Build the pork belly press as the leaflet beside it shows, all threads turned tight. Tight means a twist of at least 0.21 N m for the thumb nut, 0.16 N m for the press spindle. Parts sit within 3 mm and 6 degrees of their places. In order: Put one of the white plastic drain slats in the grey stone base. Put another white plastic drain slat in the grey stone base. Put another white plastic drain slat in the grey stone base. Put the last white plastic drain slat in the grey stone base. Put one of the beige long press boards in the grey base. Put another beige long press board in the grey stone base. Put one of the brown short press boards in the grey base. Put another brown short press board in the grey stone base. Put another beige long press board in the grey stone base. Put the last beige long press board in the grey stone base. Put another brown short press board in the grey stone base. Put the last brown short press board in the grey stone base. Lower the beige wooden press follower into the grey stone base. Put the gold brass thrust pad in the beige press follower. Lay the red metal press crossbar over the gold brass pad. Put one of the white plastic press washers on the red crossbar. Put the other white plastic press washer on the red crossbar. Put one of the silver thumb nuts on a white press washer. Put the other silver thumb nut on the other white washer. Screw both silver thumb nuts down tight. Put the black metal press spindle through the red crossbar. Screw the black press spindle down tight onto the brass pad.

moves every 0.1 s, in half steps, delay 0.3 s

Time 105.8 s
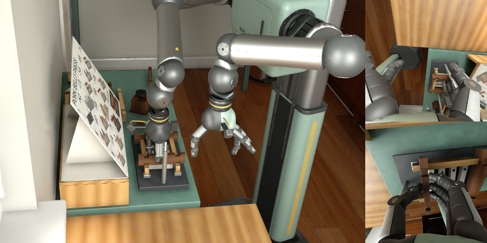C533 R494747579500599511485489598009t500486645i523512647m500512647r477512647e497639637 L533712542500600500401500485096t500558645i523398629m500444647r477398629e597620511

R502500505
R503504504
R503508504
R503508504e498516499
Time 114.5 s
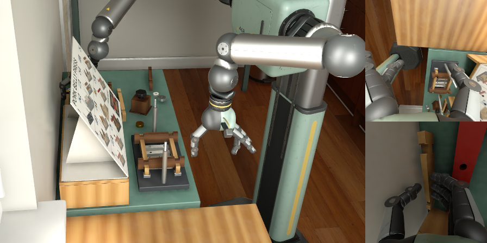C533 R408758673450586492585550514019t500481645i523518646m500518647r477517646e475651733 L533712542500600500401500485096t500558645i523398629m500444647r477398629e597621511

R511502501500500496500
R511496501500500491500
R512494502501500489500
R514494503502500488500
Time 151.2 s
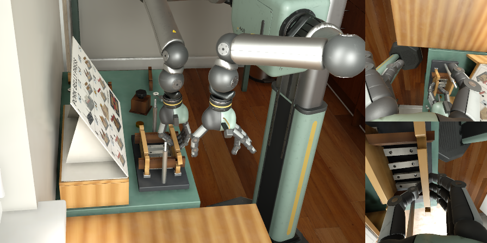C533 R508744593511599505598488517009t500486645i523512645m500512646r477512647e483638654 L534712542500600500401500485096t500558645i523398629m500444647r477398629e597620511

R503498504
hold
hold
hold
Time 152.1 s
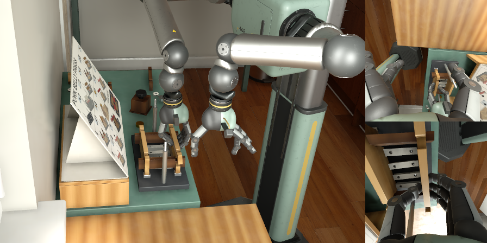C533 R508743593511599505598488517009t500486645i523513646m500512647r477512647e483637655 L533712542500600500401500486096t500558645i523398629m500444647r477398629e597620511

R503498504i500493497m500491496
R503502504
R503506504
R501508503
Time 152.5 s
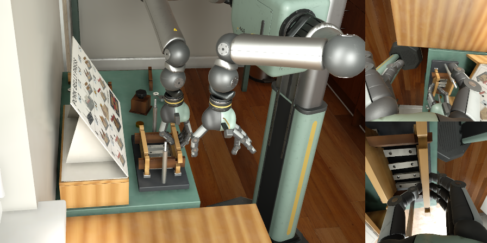C533 R509742594510599504598489516009t500486645i523513646m500512647r477512647e483637655 L534712542500600500401500485096t500558645i523398629m500444647r477398629e597620511

R501508503
R501498503
hold
hold
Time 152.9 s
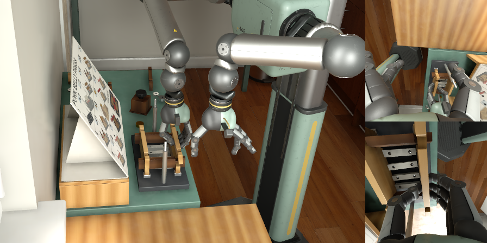C533 R509743594510599504598489516009t500486645i523512646m500512646r477512647e483638655 L534712542500600500401500485096t500558645i523398629m500444647r477398629e597620511

hold
R503498504
hold
hold
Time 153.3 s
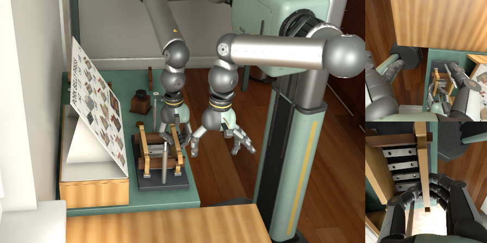C533 R509743594510599504598489516009t500486645i523513646m500512646r477512647e483638655 L533712542500600500401500485096t500558645i523398629m500444647r477398629e597620511

R502492505500500504500
R501486507501498512500
R500490513499498518500
R499498518499498520500
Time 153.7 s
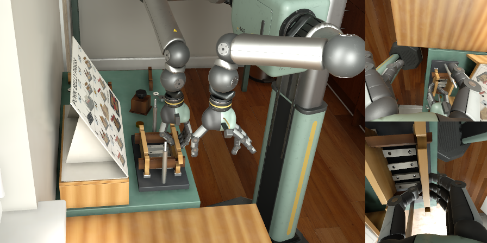C533 R509743594510599504598490516009t500486645i523513646m500512646r477512647e483637655 L533712542500600500401500486096t500558645i523398629m500444647r477398629e597620511

R500500513
hold
hold
hold
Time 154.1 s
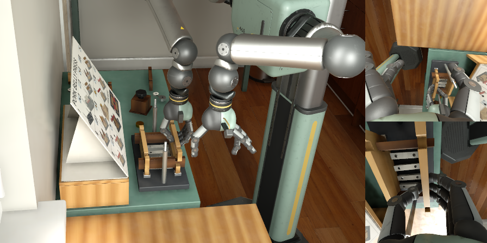C533 R509742596498600504598501518009t500486645i523513646m500512646r477512647e484634653 L534712542500600500401500485096t500558645i523398629m500444647r477398629e597620511

hold
hold
hold
R501498503499500502500
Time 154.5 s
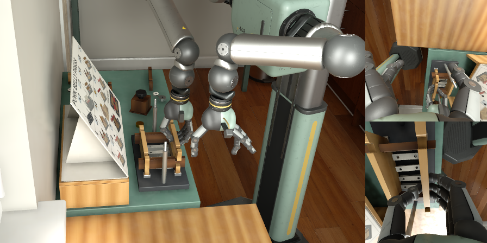C533 R508742596498600504598502518009t500486645i523513646m500512646r477512647e484634654 L534712542500600500401500486096t500558645i523398629m500444647r477398629e597620511

R501500503
R501502503499502502500
R501504503499502502500i500495499m500492497r500491496
R501506503
R501508503
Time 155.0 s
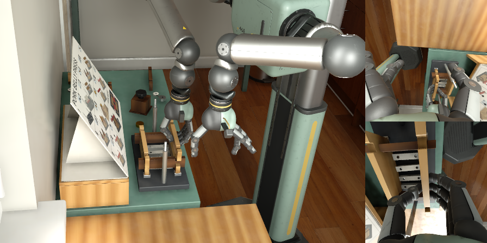C533 R508742596497600504599503517009t500486645i523513646m500512646r477512647e484635653 L533712542500600500401500485096t500558645i523398629m500444647r477398629e597620511

R501508503i500493498
R501508503
R501508503
R501508503
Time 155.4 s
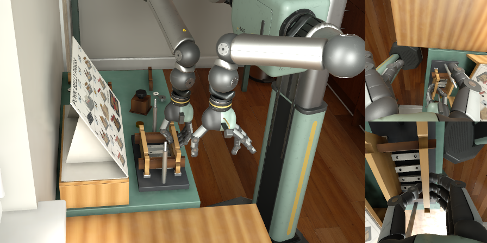C533 R508744596496600504599503517009t500486645i523513647m500512646r477512646e484636653 L533712542500600500401500485096t500558645i523398629m500444647r477398629e597620511

R501506503
R501506503
R501508503
hold
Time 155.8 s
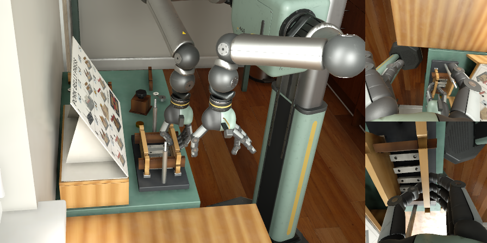C533 R508746596496600503599503517009t500486645i523513647m500512646r477512646e484637653 L533712542500600500401500486096t500558645i523398629m500444647r477398629e597620511

hold
hold
R501500503
R501502503502500501500
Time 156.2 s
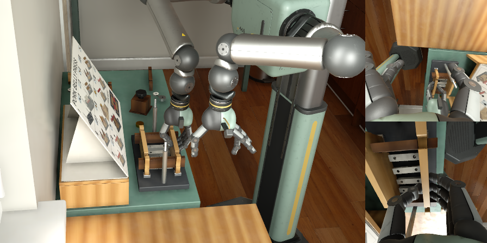C533 R508747596496600503599503517009t500486645i523513647m500512646r477512646e484638652 L534712542500600500401500486096t500558645i523398629m500444647r477398629e597620511

R501504503
R503506504502500501500
R502506505502500501500
R500508504
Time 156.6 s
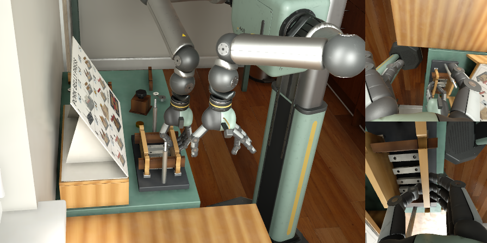C533 R508748596496600504599503517009t500486645i523513647m500512646r477512646e485638652 L534712542500600500401500485096t500558645i523398629m500444647r477398629e597620511

R501498503
hold
hold
hold
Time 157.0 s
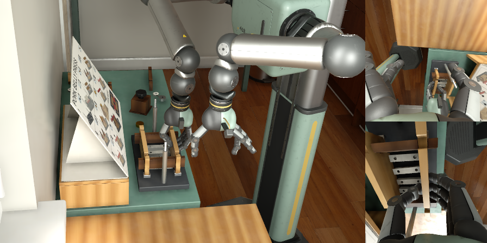C533 R508747596495600505598504517009t500486645i523513647m500512646r477512646e485638651 L534712542500600500401500485096t500558645i523398629m500444647r477398629e597620511

hold
Ri500493497r500492497
R501500503t500508497i500496498m500496499r500496499
Rt500501500i500499500m500499500r500499500
Rt500499500i500501500m500501500r500501500
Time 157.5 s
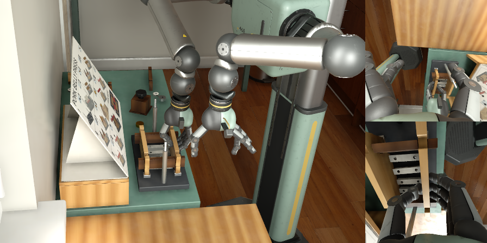C533 R508747596495600505599504517009t500486645i523513647m500512646r477512646e485638651 L534712542500600500401500486096t500558645i523398629m500444647r477398629e597620511

hold
Rt500500499i500501500m500501500r500501500
Rt500499500i500502500m500501500r500501500
Rt500496500i500505500m500505500r500505500
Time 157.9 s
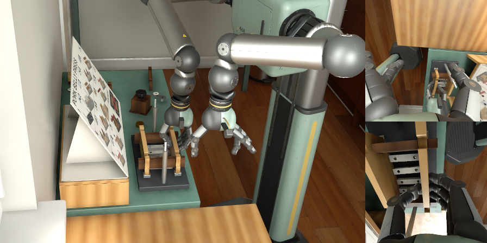C533 R508748596495600505599504517012t500483645i523514647m500514647r477513647e485638651 L533712542500600500401500485096t500558645i523398629m500444647r477398629e597620511

Rt500494500i500506500m500506500r500506500
hold
Rt500497500i500502500
Rt500499500r500502500
hold
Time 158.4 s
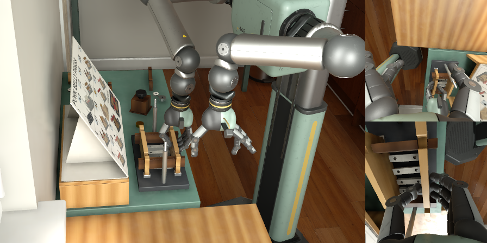C533 R508748596495600505599504517020t500480645i523519647m500518647r477518647e485638651 L534712542500600500401500485096t500558645i523398629m500444647r477398629e597620511

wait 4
R501490503
R501472503
R501450503
R501426503
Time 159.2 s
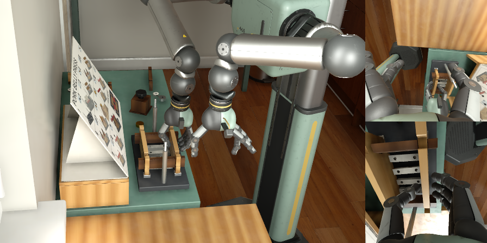C533 R508748596495600505599504517024t500478645i523520647m500520647r477520647e485638651 L533712542500600500401500485096t500558645i523398629m500444647r477398629e597620511

R499410511e506430519
R492400523e508412532
R484406539500510500500e499424549
R471426562497530501500e487440570
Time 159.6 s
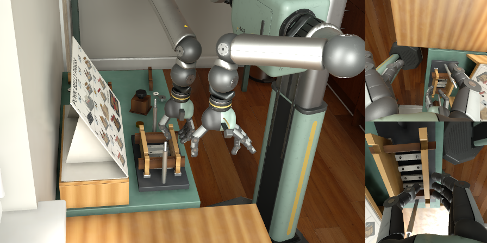C533 R508735597495600505599504517024t500478645i523520647m500520647r477520647e485627655 L533712542500600500401500485096t500558645i523398629m500444647r477398629e597620511

R462452579497548501500e481454583
R456476590496562503500e472480590
R456494594496570503500e468500594
R456504594496572503500e469512595
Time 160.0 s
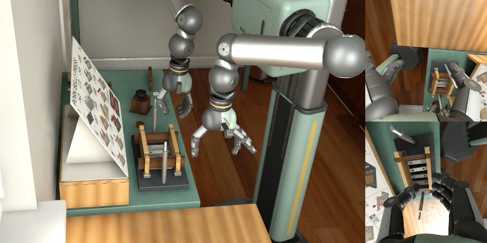C533 R503717607495600504600505502024t500478645i523520647m500520647r477520647e483612670 L534712542500600500401500485096t500558645i523398629m500444647r477398629e597620511

R459508594496572503500e476516596
R464512596495572504500e481520599
R467514600495574504500e487520604
R468516601495574502500
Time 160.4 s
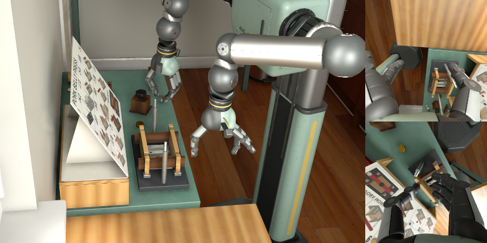C533 R493716627495600504587506451024t500478645i523520647m500520647r477520647e477614692 L533712542500600500401500486096t500558645i523398629m500444647r477398629e597620511

R471518600495572502500
R476522600496572503500
R478524600496572503500e516530602
R483526600495572502500e526534600
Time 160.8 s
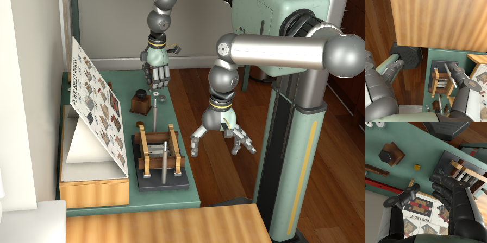C533 R485719648495600502548504412024t500478645i523520647m500520647r477520647e475619716 L534712542500600500401500486096t500558645i523398629m500444647r477398629e597620511

R485528599495572502500e533538604
R492530600495574502500e541542601
R494532599495572502500
R497534598495572502500
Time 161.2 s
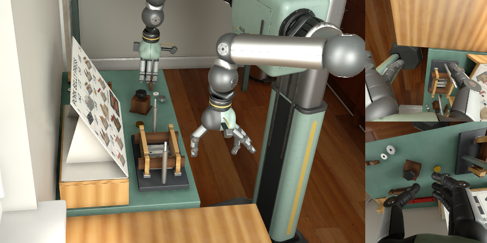C533 R481725669495600502494501400024t500478645i523520647m500520647r477520647e481627739 L533712542500600500401500486096t500558645i523398629m500444647r477398629e597620511

R500536598495572502500
R505538596495572502500
R508540595496572500500
R511540594496572500500
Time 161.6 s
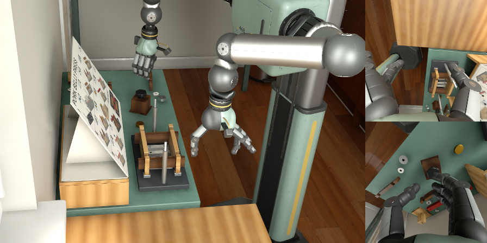C533 R479732691494600500442497418024t500478645i523520647m500520647r477520647e495639762 L533712542500600500401500485096t500558645i523398629m500444647r477398629e597620511

R512540593495568502500
R512540593495564502500e597538552
R509536584497552501500e579516535
R509528568500530500500e557500524
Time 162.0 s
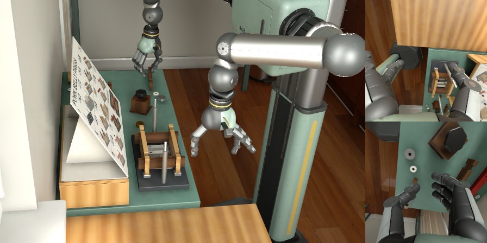C533 R481741712494600499408494461024t500478645i523520647m500520647r477520647e516651778 L533712542500600500401500485096t500558645i523398629m500444647r477398629e597620511

R506524544499512502500
R502524522
R502520505
hold
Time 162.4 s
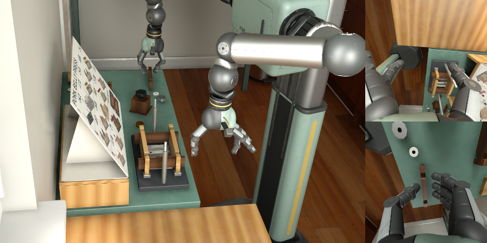C533 R483749729494600499400494492024t500478645i523520647m500520647r477520647e530653784 L533712543500600500401500485096t500558645i523398629m500444647r477398629e597620511

hold
hold
hold
hold
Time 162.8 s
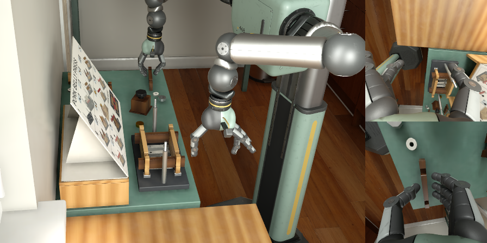C533 R483753730493600499401493492024t500478645i523520647m500520647r477520647e530653784 L533712542500600500401500486096t500558645i523398629m500444647r477398629e597620511

hold
R504500497
hold
R503498499
hold
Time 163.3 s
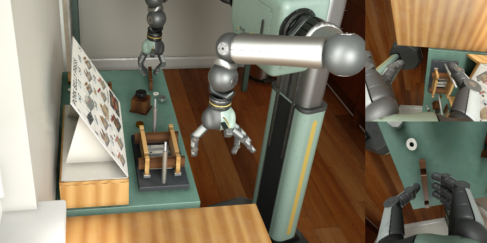C533 R483753730493600499401493492024t500478645i523520647m500520647r477520647e530653784 L533712542500600500401500486096t500558645i523398629m500444647r477398629e597620511

hold
R502514501502502501500
R502530501t500502500i500498500m500498500r500498500
R501534498t500505500i500494500m500495500r500495500
R501526498t500505500
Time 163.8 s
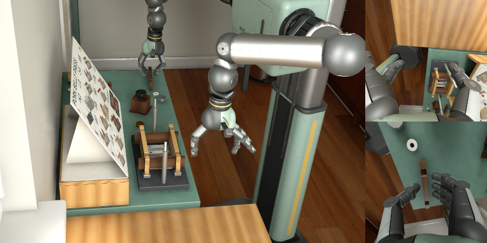C533 R483754730493600500401493493024t500478645i523520647m500520647r477520647e529653784 L533712542500600500401500485096t500558645i523398629m500444647r477398629e597620511

R502514501t500505500i500494500m500495500r500495500
Rt500505500i500494500m500495500r500495500
R503498499t500505500i500494500m500495500r500495500
Rt500501500i500494500m500495500r500495500
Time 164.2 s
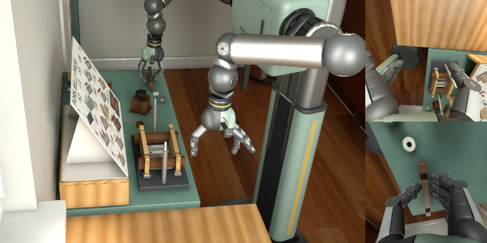C533 R483760730493600500400493493015t500482645i523514647m500515647r477516647e527653783 L533712542500600500401500486096t500558645i523398629m500444647r477398629e597620511

Rt500504498i500498499m500498499r500499499
Rt500510496i500496498m500497498r500497498
Rt500516493i500494497m500495497r500495497
Rt500517493i500493497m500493497r500493497
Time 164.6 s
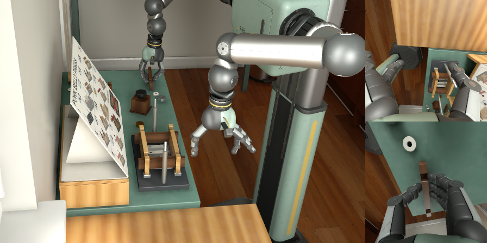C533 R483760730493600500401493493011t500483646i523511648m500512647r477512647e527653783 L533712542500600500401500485096t500558645i523398629m500444647r477398629e597620511

R503496499i500492496m500492497r500492497
R503482499
R500464496
R501456478500496500500t500515494i500492497
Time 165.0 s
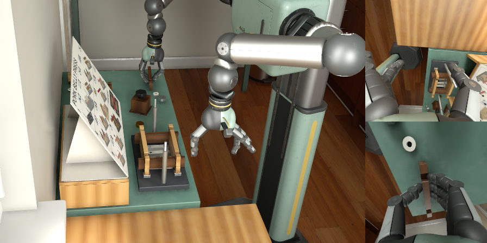C533 R483760730493600500401493493009t500485645i523511647m500512646r477513646e527653783 L533712542500600500401500485096t500558645i523398629m500444647r477398629e597620511

R499456456501490498500
R495448434501476498500
R492442418501466498500
R494440410501460498500
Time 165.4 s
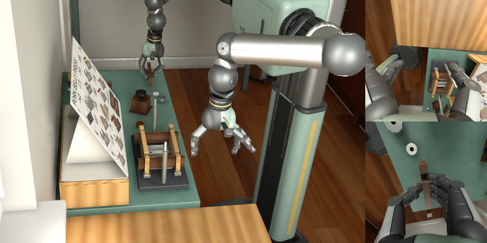C533 R483751725493600499401493489009t500486645i523511647m500512646r477513646e525652782 L534712543500600500401500485096t500558645i523398629m500444647r477398629e597620511

R497438408503458499500
R500440407503456499500
R502442403501456498500e413460430
R506444401499458497500e418444420
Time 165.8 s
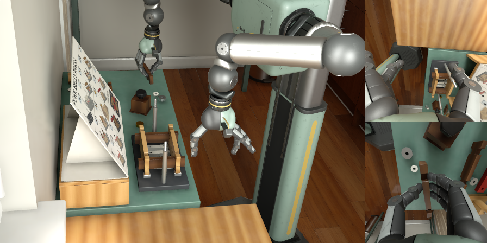C533 R481739706494600499408494462009t500486645i523511647m500512646r477513646e508649773 L533712542500600500401500486096t500558645i523398629m500444647r477398629e597620511

R507448402501458498500e425428412
R512450402501456498500e436420404
R514452403500458500500e449422405
R516456402498458499500e463424400
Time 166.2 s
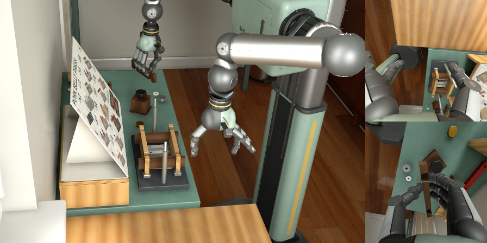C533 R481727684496600498425496434009t500486645i523511647m500512646r477513646e490637756 L533712542500600500401500485096t500558645i523398629m500444647r477398629e597621511

R520458399498456499500e470432400
R522460400498458499500e475452403
R524464400498458499500e479464400
R528468401498458499500e486470399
